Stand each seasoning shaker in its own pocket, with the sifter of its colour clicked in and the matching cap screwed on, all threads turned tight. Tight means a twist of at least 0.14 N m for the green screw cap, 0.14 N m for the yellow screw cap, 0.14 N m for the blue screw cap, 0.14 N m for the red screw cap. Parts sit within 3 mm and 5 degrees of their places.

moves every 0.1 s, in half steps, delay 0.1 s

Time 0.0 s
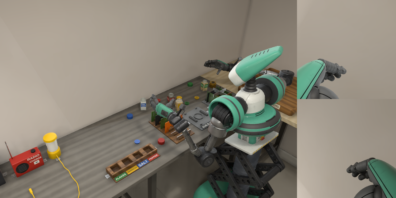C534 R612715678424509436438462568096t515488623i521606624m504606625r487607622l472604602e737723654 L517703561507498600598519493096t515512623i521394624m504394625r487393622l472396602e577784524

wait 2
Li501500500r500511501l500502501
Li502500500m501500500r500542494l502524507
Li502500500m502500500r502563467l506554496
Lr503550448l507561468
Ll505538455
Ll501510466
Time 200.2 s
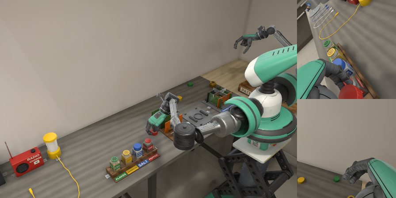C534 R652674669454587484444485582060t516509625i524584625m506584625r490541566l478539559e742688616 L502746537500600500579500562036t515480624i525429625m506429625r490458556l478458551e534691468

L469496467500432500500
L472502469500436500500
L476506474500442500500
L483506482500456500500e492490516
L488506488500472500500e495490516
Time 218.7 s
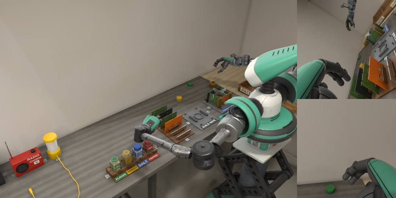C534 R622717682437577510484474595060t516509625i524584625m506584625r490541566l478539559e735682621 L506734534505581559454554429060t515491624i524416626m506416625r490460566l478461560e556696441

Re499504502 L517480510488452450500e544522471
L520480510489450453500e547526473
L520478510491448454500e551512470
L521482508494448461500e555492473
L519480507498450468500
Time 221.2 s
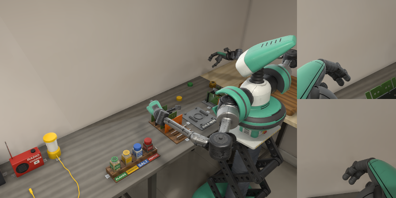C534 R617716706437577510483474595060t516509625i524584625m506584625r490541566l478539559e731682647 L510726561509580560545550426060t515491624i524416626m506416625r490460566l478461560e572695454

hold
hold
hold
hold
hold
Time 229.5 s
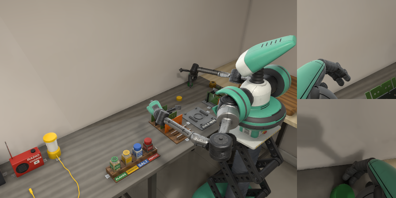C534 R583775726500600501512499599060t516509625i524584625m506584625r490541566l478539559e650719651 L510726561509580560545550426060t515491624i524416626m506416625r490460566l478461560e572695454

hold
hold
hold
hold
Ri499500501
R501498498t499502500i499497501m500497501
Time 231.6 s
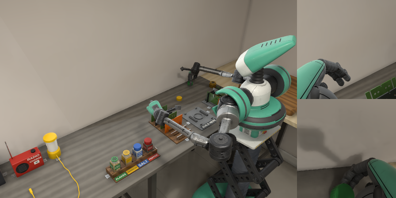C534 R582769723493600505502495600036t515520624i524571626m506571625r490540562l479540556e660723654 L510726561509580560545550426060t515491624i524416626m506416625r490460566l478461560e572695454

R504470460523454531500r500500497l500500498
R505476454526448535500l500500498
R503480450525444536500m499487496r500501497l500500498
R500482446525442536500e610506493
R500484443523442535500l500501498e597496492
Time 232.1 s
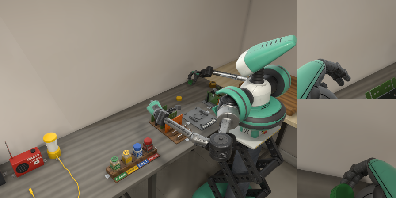C534 R581763713464592516467472590036t514520624i524571625m506571625r490541558l479540553e685729655 L510726561509580560545550426060t515491624i524416626m506416625r490460566l478461560e572695454

R500484443523440531500t503527493r499501498e581486494
R498482442523438528500
R495480440524434522500
R494482437524434515500
R496482446524442510500
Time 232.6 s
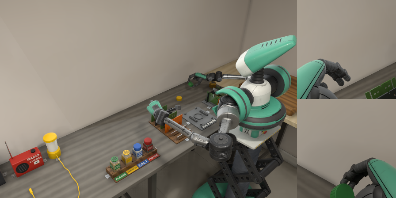C534 R579757695437578505433443548036t515520624i524571625m506571625r490542556l478541551e705720656 L510726561509580560545550426060t515491624i524416626m506416625r490460566l478461560e572695454

R498482457522450506500
R498484457521452504500e480416528
R497480451527446502500e473432521
R495482440531440500500
R491476438532436501500
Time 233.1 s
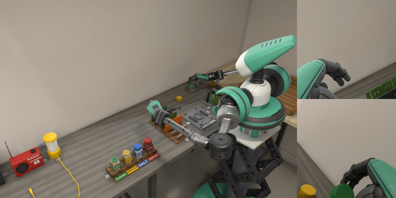C534 R578753682435576494424435505036t515520624i524571625m506571625r490542556l478541551e702704662 L510726561509580560545550426060t515491624i524416626m506416625r490460566l478461560e572695454

R492478436535436500500
R490476435537438501500
R490476435537438501500
R490476435538438503500
R492478436536438506500
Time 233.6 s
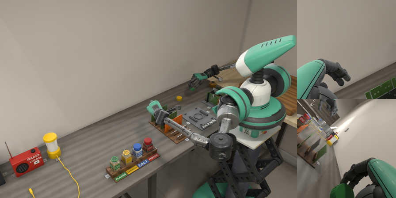C534 R576748664442580484441445440036t515520624i524571625m506571625r490542556l478541551e690691665 L510726561509580560545550426060t515491624i524416626m506416625r490460566l478461560e572695454

R490478435531438510500
R491478438526438511500
R491480443518440513500
R493482451510448511500
R496490465505460508500e452496494
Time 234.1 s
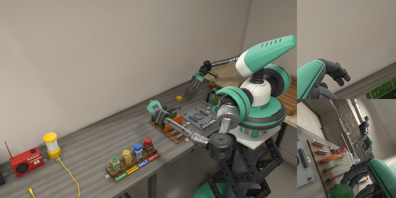C534 R574743648446579471486458410036t515520624i524571625m506571625r490542556l478541551e676689664 L510726561509580560545550426060t515491624i524416626m506416625r490460566l478461560e572695454

R496492479501474506500
R499496490
hold
hold
hold
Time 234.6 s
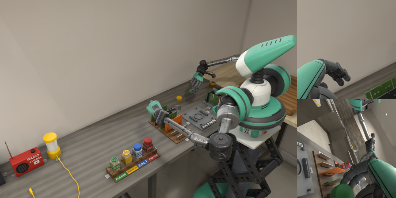C534 R574742645448578466498458409036t515520624i524571625m506571625r490542556l478541551e672688664 L510726561509580560545550426060t515491624i524416626m506416625r490460566l478461560e572695454

B499501500
B496505500
B492513500
B486521500
B481528500
B477533500
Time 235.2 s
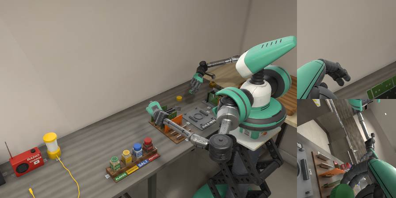C534 R572742639447578465498458409036t515520624i524571625m506571625r490542556l478541551e669688655 L508726555509580559545550426060t515491624i524416626m506416625r490460566l478461560e569695445

B475536500
B475537500
B475536500
R499500502 B477534500
B480529500
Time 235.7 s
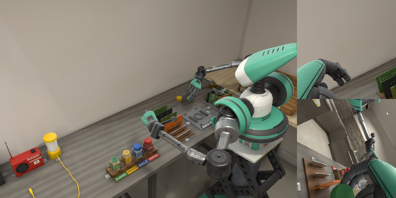C534 R565742616448578466498458409036t515520624i524571625m506571625r490542556l478541551e663688633 L501726533509580560545550426060t515491624i524416626m506416625r490460566l478461560e563695424

B485523500
B490515500
B496507500
B499503500
B500506500
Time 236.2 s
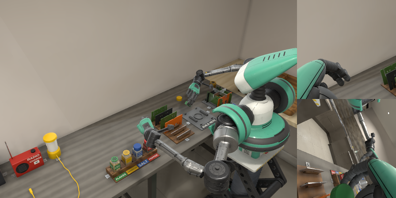C534 R562742606448578466498459409036t515520624i524571625m506571625r490542556l478541551e660688625 L498726522509580560545550426060t515491624i524416626m506416625r490460566l478461560e560695416

B500512500
B500519500
B500524501
B500529501
B500534501
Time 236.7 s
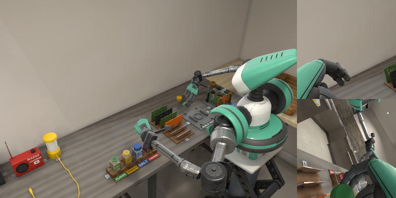C534 R557742602447578466498458409036t515520624i524571625m506571625r490542556l478541551e655688621 L493726519509580560545550426060t515491624i524416626m506416625r490460566l478461560e555695411

B500538500
B500542500
B500546501
B500550501
B500553501
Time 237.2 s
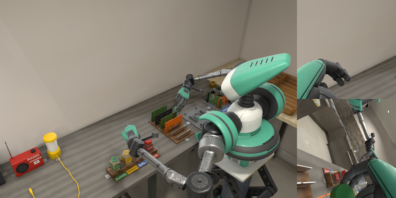C534 R539742588448578465498458409036t515520624i524571625m506571625r490542556l478541551e634688606 L475726504509580560546550426060t515491624i524416626m506416625r490460566l478461560e535695395

B500556501
B500558501
B500559501
B500560501
B500561501
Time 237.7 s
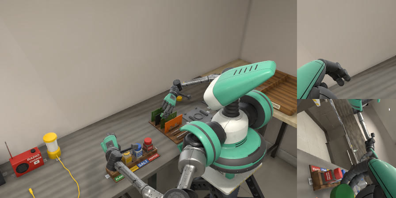C534 R518742571448578465498458409036t515520624i524571625m506571625r490542556l478541551e615688591 L454726487509580560546550426060t515491624i524416626m506416625r490460566l478461560e517695380

B500561501
B500560501
B500560501
B500558501
B500556501
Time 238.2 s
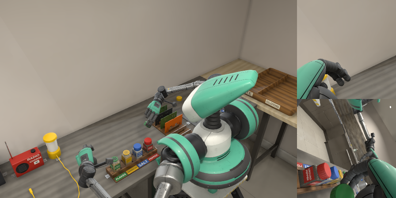C534 R493742551448578465499458409036t515520624i524571625m506571625r490542556l478541551e591688571 L429726467509580560546550427060t515491624i524416626m506416625r490460566l478461560e493695360

B500554501
B500551501
B500547501
B500543500
B500540500
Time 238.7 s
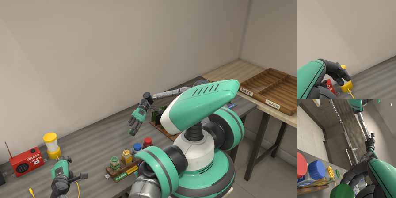C534 R469742532448578465499458409036t515520624i524571625m506571625r490542556l478541551e566688551 L406726448509580560546550427060t515491624i524416626m506416625r490460566l478461560e468695340

B500535500
B500530501
B500525501
B500520501
B500515500
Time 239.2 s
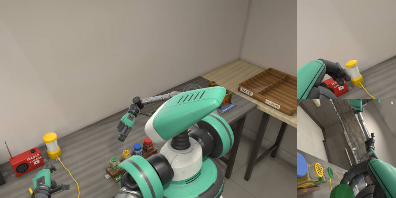C534 R456742522448578465499458409036t515520624i524571625m506571625r490542556l478541551e554688542 L394726437509580560547550427060t515491624i524416626m506416625r490460566l478461560e457695331

B500509500
hold
hold
hold
hold
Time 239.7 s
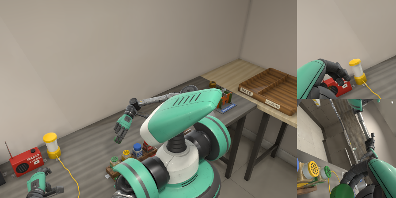C534 R454742520448578465499458409036t515520624i524571625m506571625r490542556l478541551e552688541 L391726435509580560547550427060t515491624i524416626m506416625r490460566l478461560e455695329

hold
R498500499500502500500
R499498497501508498500
R501498494503518495500
R502494489505534489500
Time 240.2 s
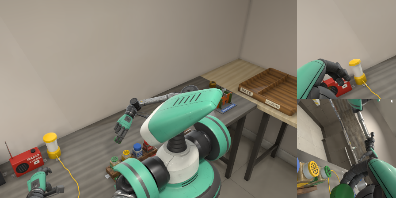C534 R454742520448578466497459409036t515520624i524571625m506571625r490542556l478541551e553688541 L391726436508580560547550427060t515491624i524416626m506416625r490460566l478461560e455695329

R501494487505548484500
R499492483506558483500
R498494480505564480500
R496492479504566479500
R495492481500566477500t504527492i497484496m501488496r500501500l500501500
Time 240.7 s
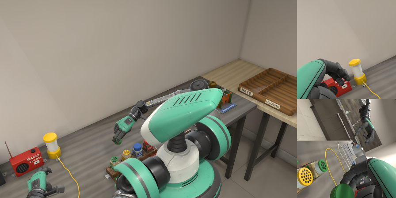C534 R454741517450586492454466418036t515520624i524571625m506571625r490542556l478541551e564678541 L392726436508580560546550427060t515491624i524416626m506416625r490460566l478461560e455695329

R494492482498568477500
R493494484496568479500
R494494487494568480500
R496494488492568479500
R495494490491568480500e425408397
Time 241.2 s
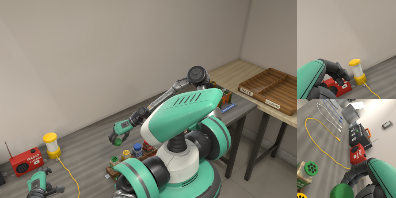C534 R453740513472595514408478467036t516520624i523571626m507571625r490543556l478542551e551645523 L391726436508580560547550427060t515491624i524416626m506416625r490460566l478461560e455695329

R495496490489568484500e431430399
R495496490486568484500e436446397
R496494488483568485500t501527493i498484496e441454391
R496494488481566488500e448468397
R496494488482560491500e464482426
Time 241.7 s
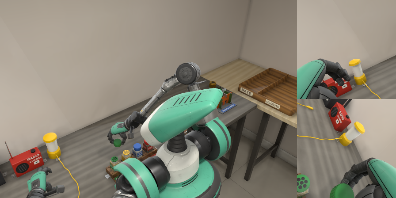C534 R452739510494599511404491527036t516520624i523571626m507571625r490543556l478542551e535631497 L391726436508580560546550427060t515491624i524416626m506416625r490460566l478461560e455695329

R497498486484538492500e482496468
R498500487487512494500e499504506
R500502488490480496500e519516556
R497502489494456499500e537532596
R497504489497440501500e545550614
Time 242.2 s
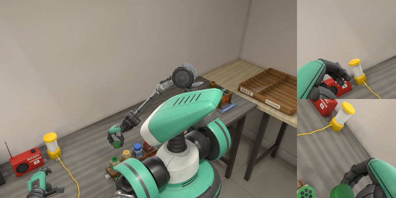C534 R452738507500600501410500543036t515520624i523571626m507571625r490543556l478542551e535632497 L391726435508580560547550427060t515491624i524416626m506416625r490460566l478461560e455695329

R497504489498436499500e549570619
R498502487500432500500e552598626
R500504488497430501500e551626623
R501504491497430501500e537628596
R501504491499428502500
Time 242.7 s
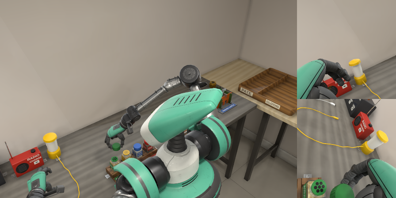C534 R451739504500600500401500484036t515520624i523571626m507571625r490543556l478542551e549659532 L391726436508580560547550427060t515491624i524416626m506416625r490460566l478461560e455695329

R498504487499426502500
R497502486499426502500
R497502489499426502500
R497502489499426502500e462552500
R497504489499428502500e453540492
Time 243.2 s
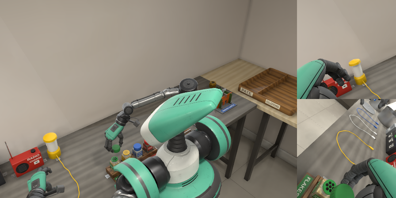C534 R451740501500600500430500428036t515520624i523571626m507571625r490543556l478542551e545680538 L391726436508580560546550427060t515491624i524416626m506416625r490460566l478461560e455695329

R498504487499428502500e447534486
R497504489499428502500e443532481
R497500489499428502500e440522475
R497504489500430500500e435520469
R497504489500430500500e433514464
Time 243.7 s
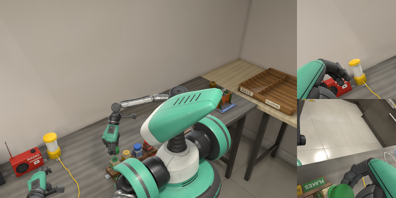C534 R450741499500600500481500402036t515520624i523571626m507571625r490543556l478542551e533686535 L391726436508580560547550427060t515491624i524416626m506416625r490460566l478461560e455695329

R499504490500430500500i499485496m499488496e435510460
R499502490500428500500e440504456
R497504489500428500500e441504452
R497504489500430500500e443502451
R497504489500430500500e449502450
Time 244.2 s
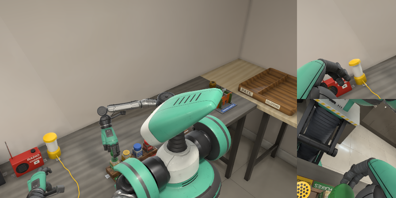C534 R450742496500600500543500410036t515520624i524571626m506571625r490543556l478542551e517689524 L391726436508580560547550427060t515491624i524416626m506416625r490460566l478461560e455695329

R499508490500430500500e455500451
R499510490500434500500e462500455
R498512492500440500500e470500461
R498508492500452500500
R499506494500466500500
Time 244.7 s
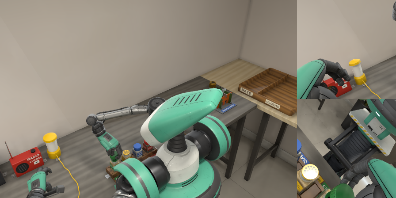C534 R449745493500600500588500453036t515520624i524571626m506571625r490543556l478542551e505689511 L391726436508580560547550427060t515491624i524416626m506416625r490460566l478461560e455695329

R501504498500480500500
hold
hold
hold
R499500502
R501502506
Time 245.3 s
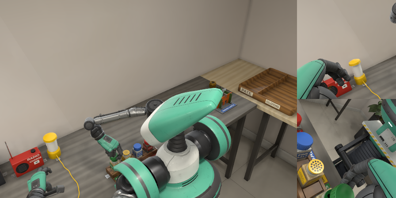C534 R449746493500600500594500465036t515520624i524571626m506571625r490543556l478542551e505689510 L391726436508580560547550427060t515491624i524416626m506416625r490460566l478461560e455695329

R502504508e506512506
R501504510e504514505
R500508507e505512503
R501510503
R500512500
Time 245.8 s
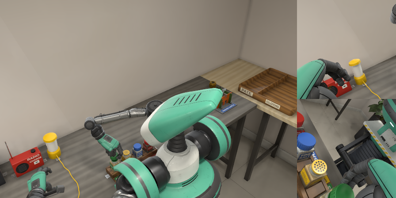C534 R449747494500600500593500464036t515520624i524571626m506571625r490543556l478542551e505692511 L391726436508580560546550427060t515491624i524416626m506416625r490460566l478461560e455695329

R500510500
R500510500
R502512501
R500512500
R500512500
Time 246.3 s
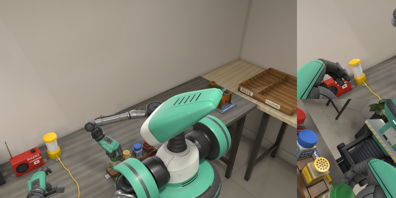C534 R449750494500600500593500464036t515520624i524571626m506571625r490543556l478542551e505693511 L391726436508580560547550427060t515491624i524416626m506416625r490460566l478461560e455695329

R501510498
R503512499
R500512500
R500512500
R500512500
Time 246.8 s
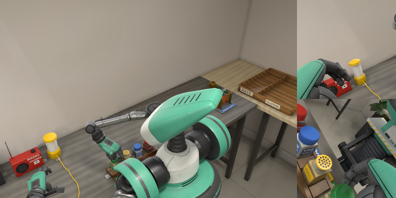C534 R449753494500600500593500464036t515520624i524571626m506571625r490543556l478542551e505695510 L392726436508580560546550427060t515491624i524416626m506416625r490460566l478461560e455695329

R500516500
R499500502
hold
hold
hold
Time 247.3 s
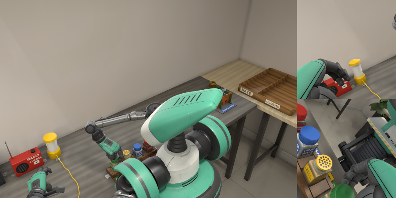C534 R449753495500600500593500464036t515520624i524570625m506571625r490543556l478542551e505695511 L391726436508580560547550427060t515491624i524416626m506416625r490460566l478461560e455695329

hold
hold
R498502499500546500500
R498502499500592500500t504537487i498481494m499482493e541512549
R499502502501616498500t505539486i497479494m499481493
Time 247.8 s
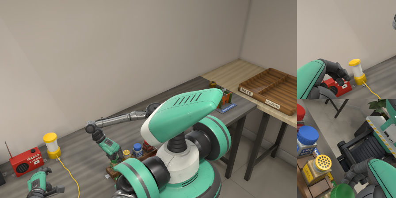C534 R449753494500600500584500446036t514520624i524570625m506571625r490543556l478542551e508696515 L391726435508580560547550427060t515491624i524416626m506416625r490460566l478461560e455695329

R501502503501620498500e575510577
R500504500500620500500
R498504499500620500500e598500574
R498504499500620500500
R499504502501618498500
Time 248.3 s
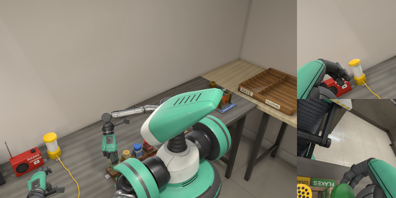C534 R449753494500600501507501400035t514520624i524571626m506570625r490543556l478542551e525698530 L392726436508580560546550427060t515491624i524416626m506416625r490460566l478461560e455695329

R499504502500612500500e582466539
R499506502500606500500e562438524
R501506503502594501500
R501506503503582499500e517424499
R501506503501574498500
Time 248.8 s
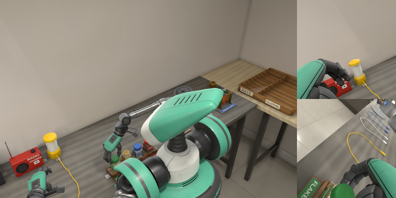C534 R449753495500600501423500436035t515520624i524570626m506570625r490543556l478542551e543686538 L392726435508580560546550427060t515491624i524416626m506416625r490460566l478461560e455695329

R501508503501572498500e497450489 Le499504502
R502508504501574498500e498496499 Le501500498
R502506504503576499500e494542506
R501506503503582499500e487562506 Le500496500
R500506504503596499500
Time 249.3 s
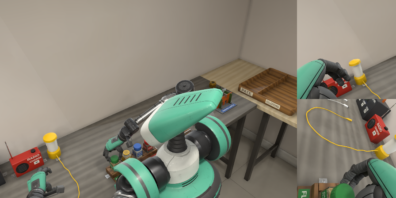C534 R449753494500600500400500495035t515520624i524570626m505570625r490543556l478542551e543680538 L391726435508580560546550427060t515491624i524416626m506416625r490460566l478461560e455696329

R501504506503604499500
R502506501503584499500
R502504501503558499500
R501504503501544498500
R502504504501540498500e467500482
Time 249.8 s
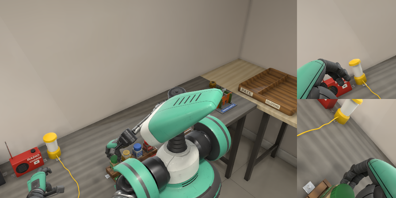C534 R449753495500600500424500565035t515520624i524570626m505570625r490543556l478542551e531687533 L391726435508580560547550427060t515491624i524416626m506416625r490460566l478461560e455695329

R502504501501540498500
R502504501503540499500
R502504501501540498500t503540485
R501504503501540498500e469502478
R501504503501540498500e470496479
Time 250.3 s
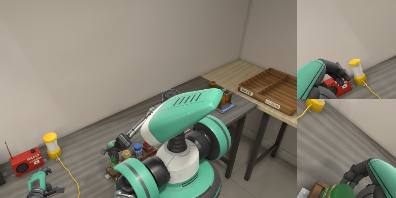C534 R449753495500600500451500587035t514520624i524570626m505570625r490543556l478542551e523688529 L391726435508580560547550427060t515491624i524416626m506416625r490460566l478461560e455695329

R503504502501540498500
R503504502500540500500
R502502504500548500500e469510474
R502504501501574498500e458510462
R502504501501602498500
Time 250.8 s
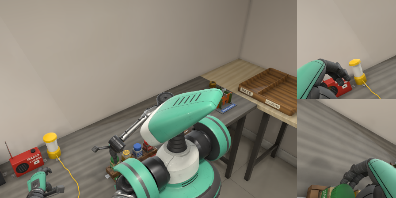C534 R449753495499600500482500598035t513520624i524570626m505570625r490543556l478542551e518689525 L391726436508580560546550427060t515491624i524416626m506416625r490460566l478461560e455695329

R500504500501616498500e448526444
R501502498502608497500
R503502499504568498500
Rt507539485m500481492
R502502501500504500500
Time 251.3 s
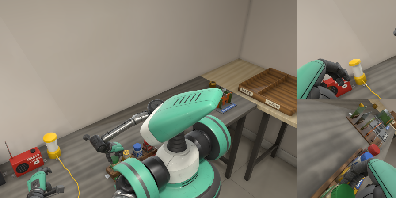C534 R449753495500600500562500579035t512520624i524570626m505570625r490543556l478542551e506692513 L391726436508580560547550427060t515491624i524416626m506416625r490460566l478461560e455695329

hold
Rt504529492i498485496m500486495
Rt501509499i499496499m500496499
Rt500499500i500501500m500501500
Rt500499500i500501500m500501500
R500502500500498500500t500499500i500502500m500502500
